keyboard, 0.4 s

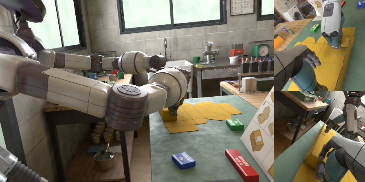R 149 427 1191, 0 100 1, -3 -1 100, 0, tips 24 47 132, 30 65 135, 8 55 79. L 156 402 1350, -13 99 4, -79 -13 60, 70, tips 21 -13 153, 30 -103 155, 6 -103 154. Base. Camera 1280, -2 23 97, 100 9 0

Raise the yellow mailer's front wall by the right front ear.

L> a3 r12 s2 i2 q15 j3
